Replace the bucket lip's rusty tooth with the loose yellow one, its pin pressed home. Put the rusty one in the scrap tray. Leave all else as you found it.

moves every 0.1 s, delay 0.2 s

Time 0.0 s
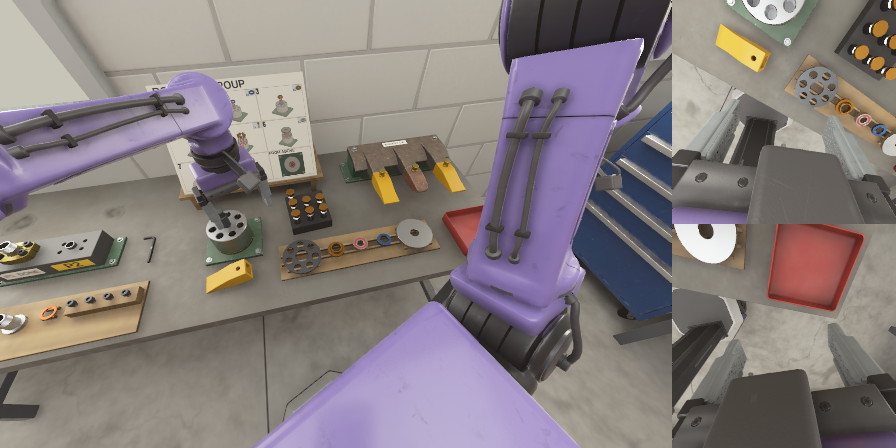C552 R602605344500600500582500558094e542508303 L453598332500600500582500558094e433525252

hold
R498500501
R492501506
R480502514500500501500e498498497
R465504523501500502500e497497493
R449504531501500503500e496495490
R434504535502500503500e493496488
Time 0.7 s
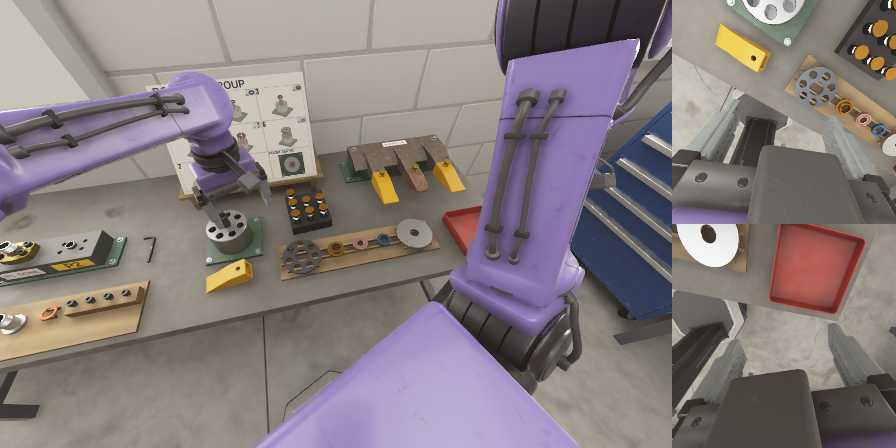C552 R600606346500600500582500558094e541509303 L453598332500600500582500558094e433525252

R420501537502500503500e492495486
R408498535503500502500e491494483
R400495529503500502500e491494481
R396492521504500503500e491494480
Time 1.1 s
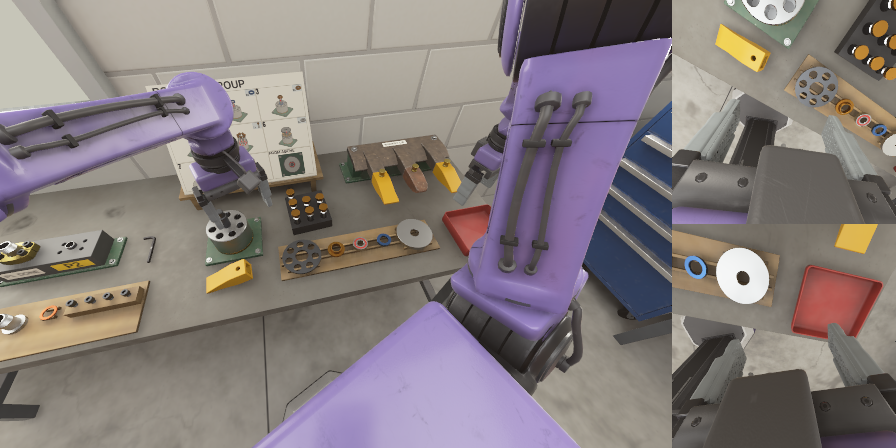C552 R575607359497600502582502558094e538506298 L453598332500600500582500558094e433525252

R397490511504500503500e491495479
R402489503505500503500e492495480
R412489496505500502500e493495481
R426490491504500503500e495496484
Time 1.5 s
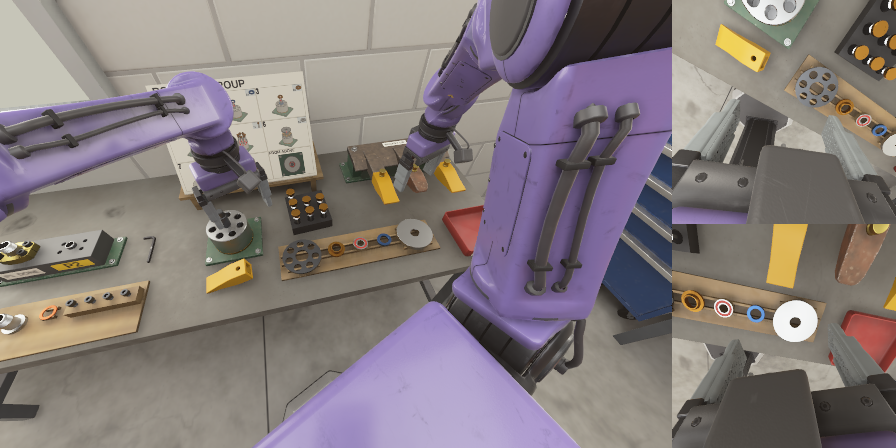C552 R544605366495600505582501558094e535505293 L453598332500600500582500558094e433525252

R443492490503499503500e497497487
R461495492e499499492
R479497495e501499496
Re502499498
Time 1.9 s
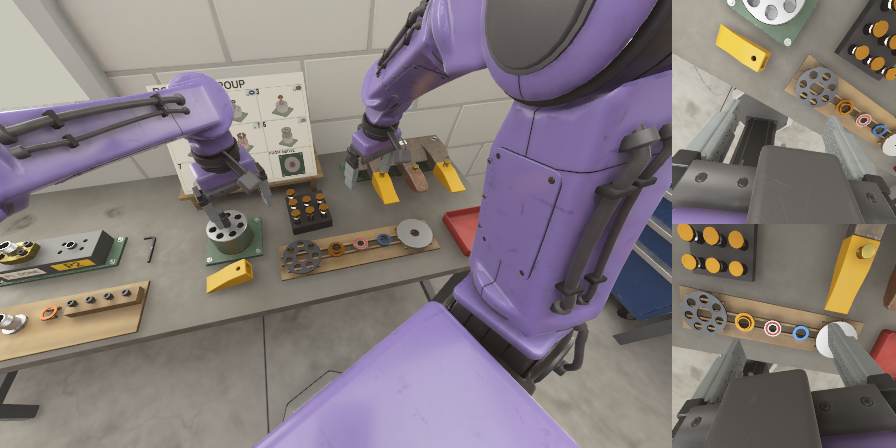C552 R517602364493599510582500558094e532504287 L453598332500600500582500558094e433525252

hold
hold
hold
B500500496
